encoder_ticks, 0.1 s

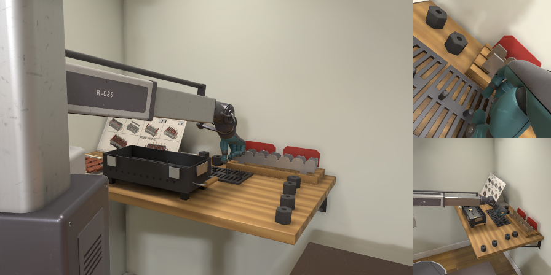R joints 30 80 266 6 -43 -9, 795 -396 50, 1 0 -100, 92 -40 1, 7, tips 18 29 104, 18 66 105, 6 36 87, -9 32 78, -18 32 70. Torso joints 682. Base. Camera -587 -400 427, 98 6 -20, 7 -100 3
2388,2954,266,2116,1563,1942,7,18,29,104,18,66,105,6,36,87,-9,32,78,-18,32,70,682,0,0,2048

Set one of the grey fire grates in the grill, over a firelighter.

2388,2947,268,2117,1570,1941,7,18,30,104,18,66,105,6,36,87,-9,32,78,-18,33,71,682,0,0,2048
